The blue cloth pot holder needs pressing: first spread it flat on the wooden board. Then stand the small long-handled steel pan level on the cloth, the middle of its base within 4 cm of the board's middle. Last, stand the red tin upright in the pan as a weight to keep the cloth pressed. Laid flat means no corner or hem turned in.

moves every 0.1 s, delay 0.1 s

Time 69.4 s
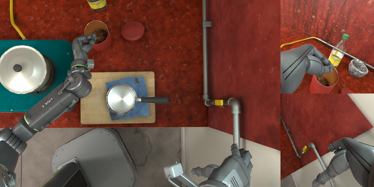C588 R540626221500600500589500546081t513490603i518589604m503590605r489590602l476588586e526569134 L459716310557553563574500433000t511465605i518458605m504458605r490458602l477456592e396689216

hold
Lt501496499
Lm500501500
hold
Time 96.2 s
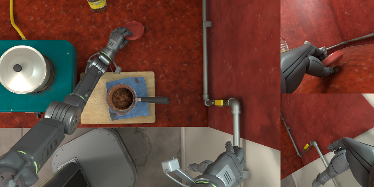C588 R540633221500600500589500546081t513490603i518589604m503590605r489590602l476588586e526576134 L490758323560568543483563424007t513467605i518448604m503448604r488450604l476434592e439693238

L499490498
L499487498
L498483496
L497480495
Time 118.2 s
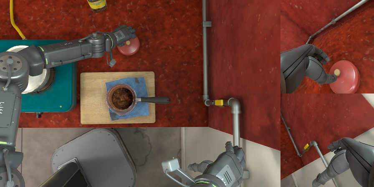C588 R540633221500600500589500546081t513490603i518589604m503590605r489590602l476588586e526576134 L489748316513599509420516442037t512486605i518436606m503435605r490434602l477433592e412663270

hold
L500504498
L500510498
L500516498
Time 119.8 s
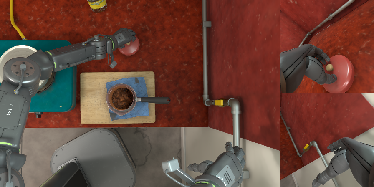C588 R540633221500600500589500546081t513490603i518589604m503590605r489590602l476588586e526576134 L489757316513599509420516442036t512486604i518437606m503436605r490435602l477434592e417669267

Li500507500m500505500r500505500l500504500
Lt500495500i500507500m500505500r500505500l500504500
Lt500495500i500507500m500505500r500505500l500505500
Li500501499m500505500r500505500
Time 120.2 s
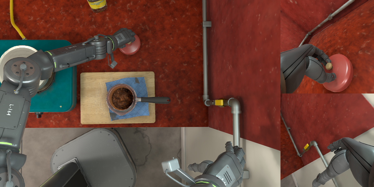C588 R540633221500600500589500546081t513490603i518589604m503590605r489590602l476588586e526576134 L489757316513599509420516443026t512482605i518443606m503443605r490442602l477440592e417669267

Lt501493500m500505500r500505500l500505500
Lm500500499r500505500l500505500
Lt501492499m500500499r500505500l500506500
Lt500491499i500501500r500506500l500506500
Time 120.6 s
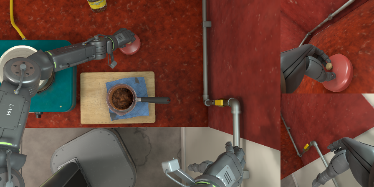C588 R540633220500600500589500546081t513490603i518589604m503590605r489590602l476588586e526576134 L489757316513599509420516442025t512479605i518441605m503443605r490448602l476446592e417669267

Lt500491499i500501500m500501500r500506500l500506500
Lt500491499m500501500r500506500l501506500
Lt500491499r500506500l501506500
Lt500491499
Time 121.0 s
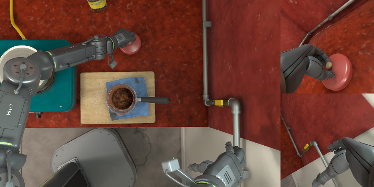C588 R540633220500600500589500546081t513490603i518589604m503590605r489590602l476588586e526576134 L489757316513599509420516442023t512476606i518440606m503441606r490456603l477453592e417669267

Lt500491499
Lt500490498
Lt500488498
Lt501491498i499504499r500490500l499494500
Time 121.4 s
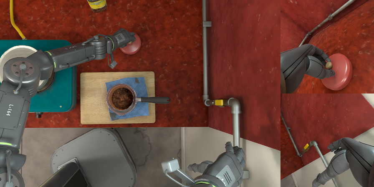C588 R540633220500600500589500546081t513490603i518589604m503590605r489590602l476588586e526576134 L489757316513599509420516442021t512474606i518439606m503441606r490458603l477456592e417669267

Lt501486496i499507499m501505499l500491500
Lt502481493i499510498m501506498
Lt502483493i500509498m500505498
Li500509498m500505498
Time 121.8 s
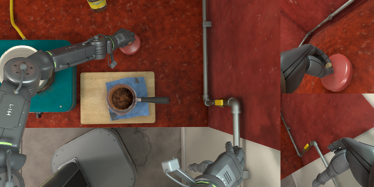C588 R540633221500600500589500546081t513490603i518589604m503590605r489590602l476588586e526576134 L489757316513599509420516443012t513467604i518442606m503443605r490448603l477447592e417669267

hold
Lt501486495
hold
hold
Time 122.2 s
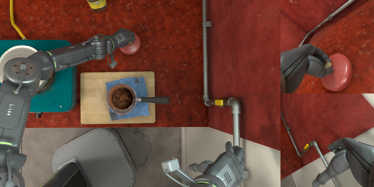C588 R540633221500600500589500546081t513490603i518589604m503590605r489590602l476588586e526576134 L489757316513599509420516443012t513467604i518442606m503443605r490448603l477447592e417669267

hold
hold
hold
hold
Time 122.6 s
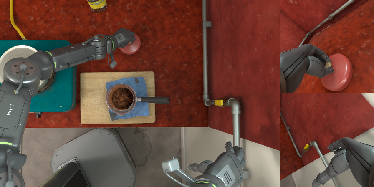C588 R540633221500600500589500546081t513490603i518589604m503590605r489590602l476588586e526576134 L489757316513599509420516443012t513467604i518442606m503443605r490448603l477447592e417669267

L499497498
L499494498
L499490498
L500486498
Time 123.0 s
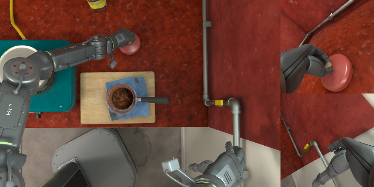C588 R540633221500600500589500546081t513490603i518589604m503590605r489590602l476588586e526576134 L489756316513599509420516442011t513467604i518442606m503443605r490448603l477447592e416669267

L500483498
L500481498
L499484498
hold
